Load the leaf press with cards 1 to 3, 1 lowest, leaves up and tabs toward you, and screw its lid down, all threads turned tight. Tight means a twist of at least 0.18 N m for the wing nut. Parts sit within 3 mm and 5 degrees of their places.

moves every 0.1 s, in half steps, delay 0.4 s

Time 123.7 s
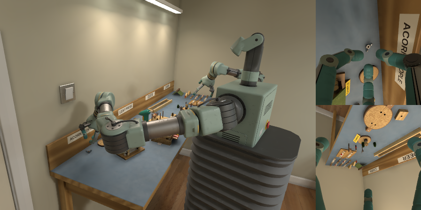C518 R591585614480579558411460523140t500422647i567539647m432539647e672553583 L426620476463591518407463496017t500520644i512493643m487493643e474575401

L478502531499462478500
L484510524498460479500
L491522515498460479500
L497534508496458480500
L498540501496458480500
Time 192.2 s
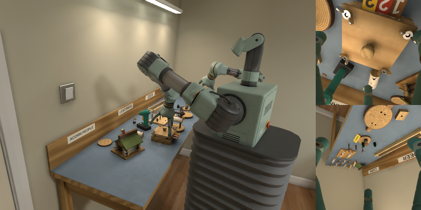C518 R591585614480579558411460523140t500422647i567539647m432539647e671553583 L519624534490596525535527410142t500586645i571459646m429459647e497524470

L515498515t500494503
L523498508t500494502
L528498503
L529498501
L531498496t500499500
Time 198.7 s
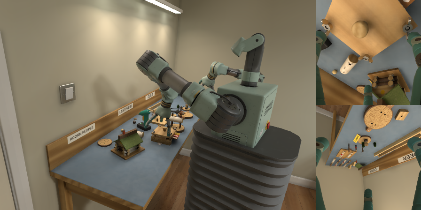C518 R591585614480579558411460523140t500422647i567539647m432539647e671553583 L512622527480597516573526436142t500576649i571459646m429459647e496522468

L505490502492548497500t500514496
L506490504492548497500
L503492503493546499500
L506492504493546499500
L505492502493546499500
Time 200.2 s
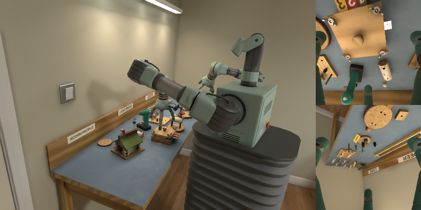C518 R591585614480579558411460523140t500422647i567539647m432539647e671553583 L515614530500599514487514402142t500582647i571459646m429459647e487532461

L505500502500546496500
L506500504502546495500
L504502505504546494500
L506502504506548493500
L503504503507548495500
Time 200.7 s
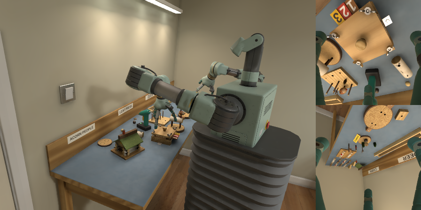C518 R591585614480579558411460523140t500422647i567539647m432539647e672553583 L516614531508599511454514413142t500582647i571459646m429459647e485539461

L505504502507548495500
L503504503507546495500
L503504503506546493500
L505504502506546493500
L505504502506546493500
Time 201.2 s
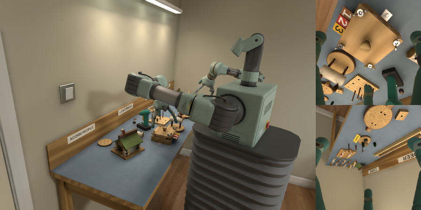C518 R591585614480579558411460523140t500422647i567539647m432539647e672553583 L517615533516598510427518434142t500582647i571459646m429459647e484546462

L505504502507544495500
L505502502507538495500
L503510501505528496500
L503520501504518498500
L502532499
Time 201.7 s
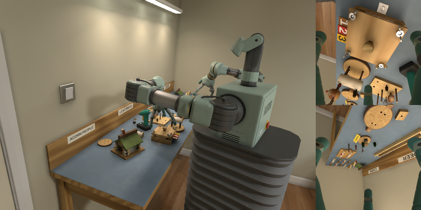C518 R591585614480579558411460523140t500422647i567539647m432539647e672553583 L518617534524597507409525468142t500582647i571459646m429459647e484554463

L501534497
L500526496500500500500
L500514496
hold
hold
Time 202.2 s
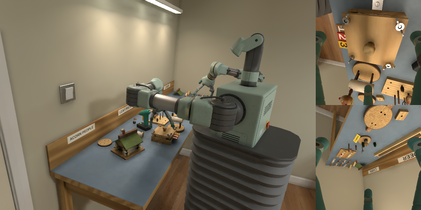C518 R591585614480579558411460523140t500422647i567539647m432539647e672553583 L519620535527596505405527484142t500582647i571459646m429459647e484559464

hold
L508498499
L514498498
L519498498
L519498498
L520498500
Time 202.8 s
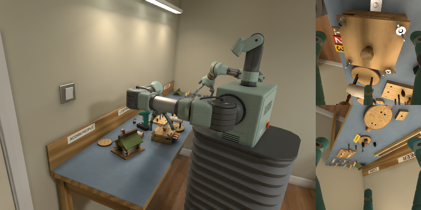C518 R591585614480579558411460523140t500422647i567539647m432539647e672553583 L519624535527596505405527484142t500582647i571459646m429459647e484561464

L522498499
L523496497
L524496496t500494502
L525496493t500491503
L526496489t500489504
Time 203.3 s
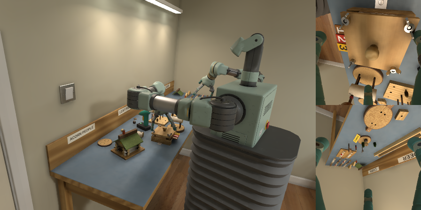C518 R591585614480579558411460523140t500422647i567539647m432539647e672553583 L522624535527596505405527484142t500586645i571459646m429459647e485561465

L521496489499498498500t500486505
Lt500484506
Lt500482507
Lt500481507
Lt500479508
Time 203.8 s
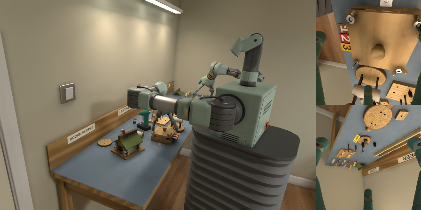C518 R591585614480579558411461523140t500422647i567539647m432539647e672553583 L525624535526596505405526485142t500591642i571459646m429459647e486561466

Lt500478508
Lt500477508
Lt500477508
Lt500477507
Lt500476507
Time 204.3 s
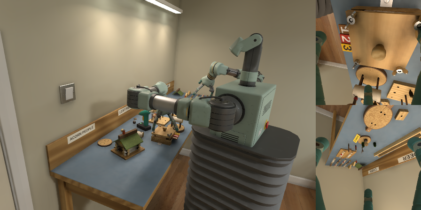C518 R591585614480579558411460523140t500422647i567539647m432539647e672554583 L525624535526597505405526486142t500588644i571459646m429459647e485561466

L518496492t500476507
Lt500476507
Lt500475507
hold
Lt500475506
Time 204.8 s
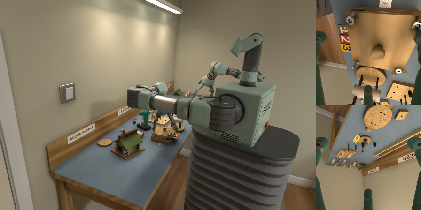C518 R591585614480579558411460523140t500422647i567539647m432539647e672554583 L525624535525597505404526486142t500585645i571459646m429459647e485561466

Lt500475506
L517496495t500474506
L506496498
L494490502
L491472504498498496500
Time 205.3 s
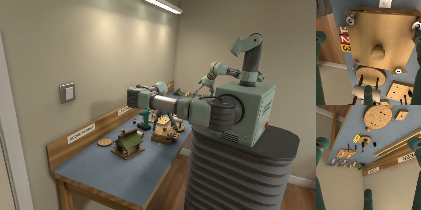C518 R591585614480579558411461523140t500422647i567539647m432539647e672554582 L525624535525597505404525486142t500584646i571459646m429459647e485561466

L491454504498502496500
L496450502500514500500t500485503
L493462499502528504500t500507499
L494476501502540506500t500519496
L494484501502546504500t500520495
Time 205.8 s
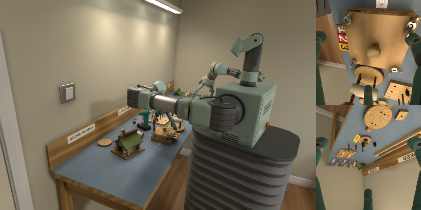C518 R591585614480579558411460523140t500422647i567539647m432539647e672554582 L523621536526596504405527486136t500564651i571459646m429459647e486559466

L496488500502546506500
L497488499501548506500t500506498
L499490498501548506500
L497490499500548504500
L499494498501546502500
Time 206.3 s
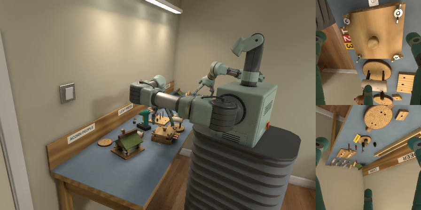C518 R591585614480579558411460523140t500422647i567539647m432539647e672553583 L522616536524597499403524509142t500578648i571459646m429459647e487556468

L497496499499546503500
L497498499498546501500
L497498499498548501500
L497498499498548501500
L497498499498548501500
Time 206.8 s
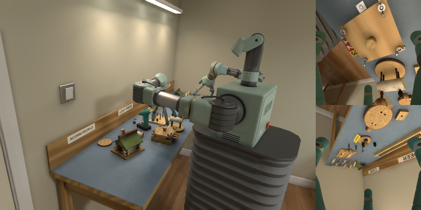C518 R591585614480579558411460523140t500422647i567539647m432539647e672553583 L521614536519598492412521542142t500582647i571459646m429459647e490557473

L497502499498546501500
L497504499497546499500
L499506498497546497500
L497506499497548497500
L497506499497546497500
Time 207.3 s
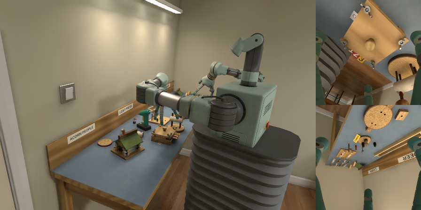C518 R591585614480579558411460523140t500422647i567539647m432539647e671553583 L520614536514598484432522570142t500582647i571459646m429459647e494558477

L497506499497544497500
L499506498497540497500
L499508498497534497500
L501518497497522499500
L498528496497512499500
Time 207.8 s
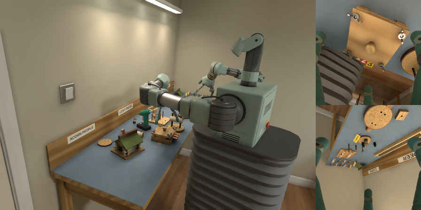C518 R591585614480579558411460523140t500422647i567539647m432539647e671553583 L519616537510597477460525588142t500582647i571459646m429459647e497561481

L500534496
L500532496
L501520497
hold
hold
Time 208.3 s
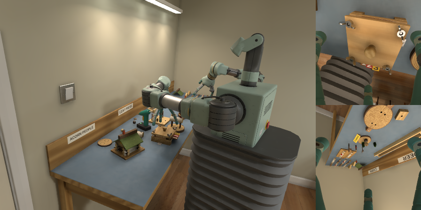C518 R591585614480579558411460523140t500422647i567539647m432539647e671553583 L519620537506596473479528594142t500582647i571459646m429459647e500564483

hold
L510496487503500501500
L517494480
L521494473
L518496475
L511498476
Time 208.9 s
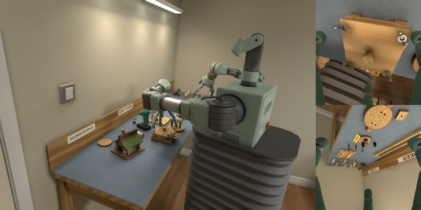C518 R591585614480579558411460523140t500422647i567539647m432539647e671553583 L519624537506596473479528594142t500582647i571459646m429459647e501568484

L508498477
L503498477t500494502
L501496476t500491503
Lt500489504
Lt500486506
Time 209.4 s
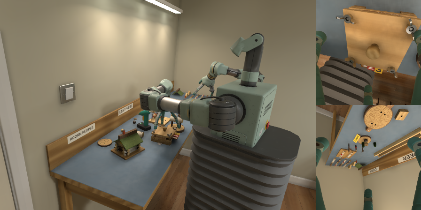C518 R591585614480579558411460523140t500422647i567539647m432539647e671553583 L522624533506596474479526594142t500587645i571459646m429459647e498567481

Lt500483507
Lt500481507
Lt500480508
Lt500478508
Lt500477508
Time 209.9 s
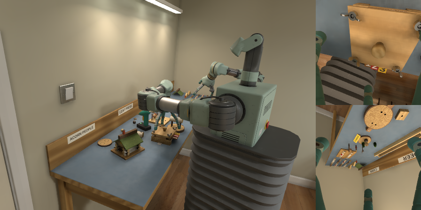C518 R591585614480579558411460523140t500422647i567539647m432539647e672553583 L522624531506596474479527594142t500592642i571459646m429459647e496567479

L500498489t500477507
Lt500476507
L498498490498504501500t500475507
L492498492498512501500t500475507
L486498497498522501500
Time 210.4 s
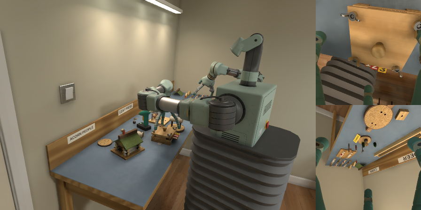C518 R591585614480579558411460523140t500422647i567539647m432539647e671553583 L522624531506596474480526594142t500588644i571459646m429459647e496567479

L481498502498532501500t500477506
L478498505497538499500t500478506
L475498508498544501500
L475500508498542501500t500484504
L477500508498538501500t500488503
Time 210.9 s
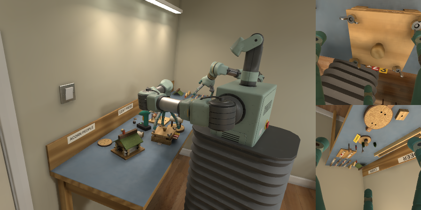C518 R591585614480579558411460523140t500422647i567539647m432539647e671553583 L521624531504596474486526595142t500582646i571459646m429459647e496567479

L483500505498532501500t500492502
L485498504500524500500t500495501
L489498500500516500500t500498500
Lt500501499
L495498493t500504498e502490504
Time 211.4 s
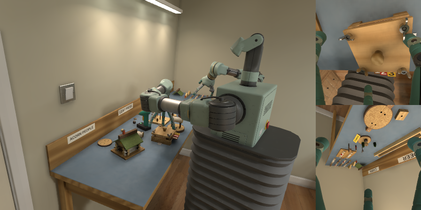C518 R591585614480579558411460523140t500422647i567539647m432539647e671553583 L516624534496596474514527595141t500571650i571459646m429459647e499569482

L495498489t500506498
L495498483t500507498
L496498480t500507498
L497498477t500506498
L495498478t500504499
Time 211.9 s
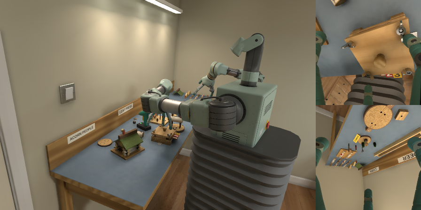C518 R591585614480579558411460523140t500422647i567539647m432539647e671553583 L514624535493596474526527593141t500572650i571459646m429459647e500570482

L495498478
L494498481
L491498480t500496502
L488498481t500493503
L487498484t500490504
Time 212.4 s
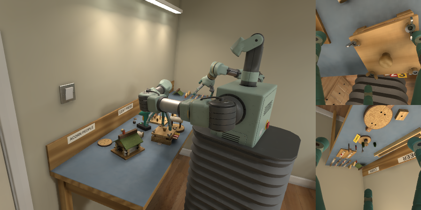C518 R591585614480579558411460523140t500422647i567539647m432539647e671553583 L513624531493596474525527593142t500585645i571459646m429459647e496569479

Lt500487505
Lt500484506
L492498491t500481507
Lt500479508
Lt500478508
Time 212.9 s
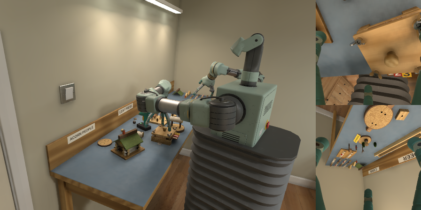C518 R591585614480579558411460523140t500422647i567539647m432539647e671553583 L512624529493596474526526593142t500592642i571459646m429459647e494569477

L492498491499498503500t500476509
Lt500475509
Lt500474509
Lt500474508
Lt500473508
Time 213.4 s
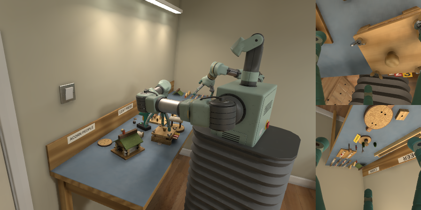C518 R591585614480579558411460523140t500422647i567539647m432539647e671553583 L512624529494596474527526593142t500591643i571459646m429459647e494569477

Lt500472508
Lt500472508
Lt500471507
L487500486t500471507
L486500487t500470507
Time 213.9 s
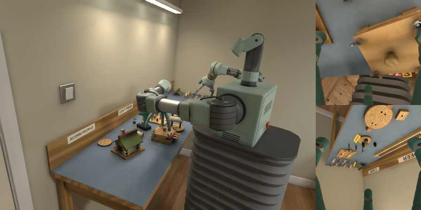C518 R591585614480579558411460523140t500422647i567539647m432539647e671553583 L512624530493597475527526593142t500587645i571459646m429459647e494569477

L483500486
Lt500470507
L483498486
hold
Lt500469507
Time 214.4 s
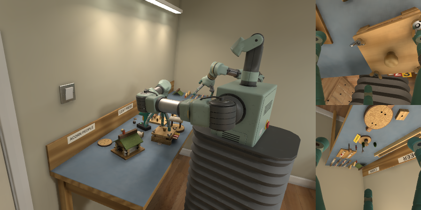C518 R591585614480579558411460523140t500422647i567539647m432539647e671553583 L512624530494597475527526593142t500584646i571459646m429459647e494569476

hold
L486500487
Lt500468507
hold
L489500489
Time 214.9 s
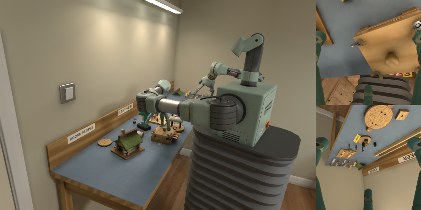C518 R591585614480579558411460523140t500422647i567539647m432539647e671553583 L512624530494597475528526592142t500584646i571459646m429459647e494569476

L500498496
L509490501
L511468500
L510452498499504503500
L520446502501518502500t500515497
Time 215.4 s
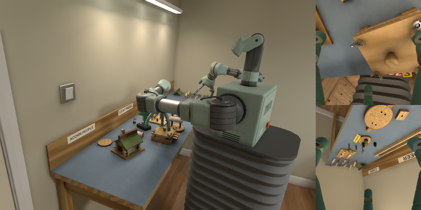C518 R591585614480579558411460523140t500422647i567539647m432539647e671553583 L512624530494597475528526593142t500582647i571459646m429459647e494569476

L529458503500532500500t500526495e514466518
L534474503500540500500t500525494e513474516
L533486501500544500500t500513496
L532502497500544500500
L526508495500540500500t500502499e512512512
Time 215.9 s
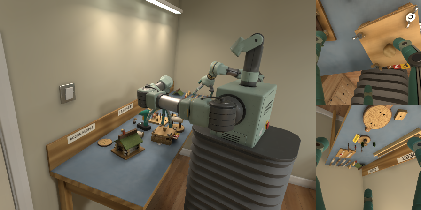C518 R590585614480579558411460523140t500422647i567539647m432539647e671553583 L514617530491596475532526591135t500562652i571459646m429459647e495563478

L522516495500534500500e508510508
L518520497500526500500
L512528497500516500500
L506530498
L501532497
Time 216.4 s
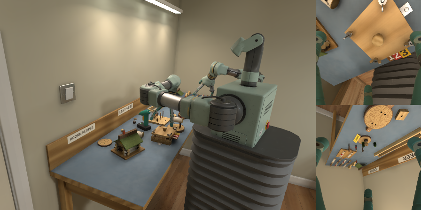C518 R591585614480579558411460523140t500422647i567539647m432539647e671553583 L521616531484596479558527577142t500581647i571459646m429459647e498561481

L501528497
hold
hold
L500498496
hold
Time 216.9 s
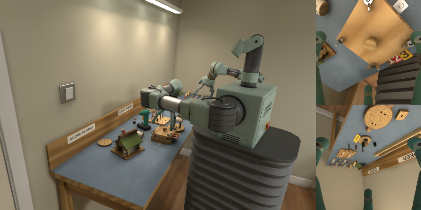C518 R591585614480579558411460523140t500422647i567539647m432539647e671554583 L523622531482596480565527571142t500582646i571459646m429459647e498565482

hold
L506500499
L513500501499502503500
L519498494
L520496487
L517496480
L514498477
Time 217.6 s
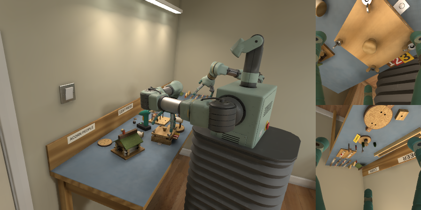C518 R591585614480579558411460523140t500422647i567539647m432539647e671554583 L523624531482596480565527571142t500582646i571459646m429459647e498567482

L511498474
L508498473
L505498472t500498501
L502498473
L501498478t500495503
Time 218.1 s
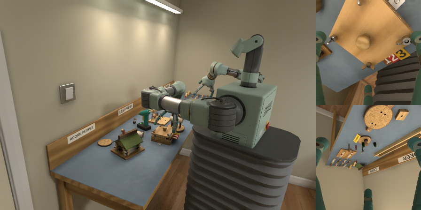C518 R591585614480579558411460523140t500422647i567539647m432539647e671554583 L526624530480596480565528571142t500582646i571459646m429459647e499566482

Lt500493503
Lt500490504
Lt500488505
Lt500487505
L501498493t500486505
